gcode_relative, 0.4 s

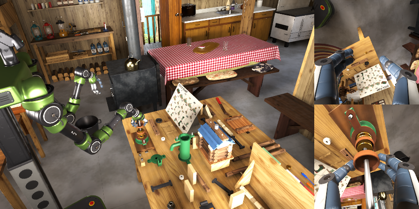R 653 -1 176, 18 32 -93, -81 58 4, 51, tips 0 -35 146, 12 34 147, -12 32 147. L 520 372 374, 29 0 -96, 69 69 21, 62, tips 0 40 145, 12 -39 146, -12 -39 147. Base. Camera 77 -1214 1190, 44 72 -54, 83 -56 -7

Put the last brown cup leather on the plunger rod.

T1 G91 G1 X-0.4 Y-0.5 Z-20.8 A0.0 B0.0 C0.0 S36.0
T2 G91 G1 X0.0 Y0.0 Z0.0 A0.0 B0.0 C0.0 S62.6
